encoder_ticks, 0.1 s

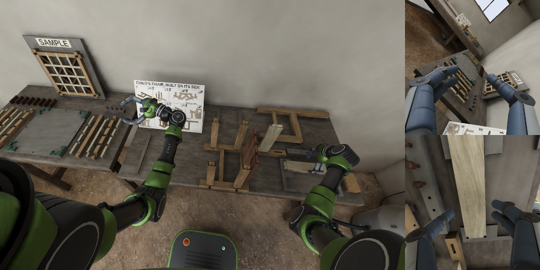R joints 35 20 73 26 -61 138, 574 -510 867, 0 0 -100, -100 -2 0, 68, tips 0 -43 145, 12 42 147, -12 42 147. L joints -4 15 87 -106 -73 -146, 566 417 1143, -18 97 -16, 69 24 68, 51, tips 0 35 145, 12 -34 146, -12 -34 146. Torso joints 705. Base. Head 8 55. Camera 106 9 1700, 56 8 -82, 14 -99 0
2443,2280,2879,2339,1350,3623,68,0,-43,145,12,42,147,-12,42,147,1998,2220,3039,843,1218,386,51,0,35,145,12,-34,146,-12,-34,146,705,0,0,2048,2139,2675

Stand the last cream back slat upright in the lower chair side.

2441,2284,2835,2348,1386,3598,68,0,-42,145,12,43,147,-12,43,147,1998,2220,3038,842,1218,387,52,0,35,146,12,-34,147,-12,-34,146,705,0,0,2048,2138,2675
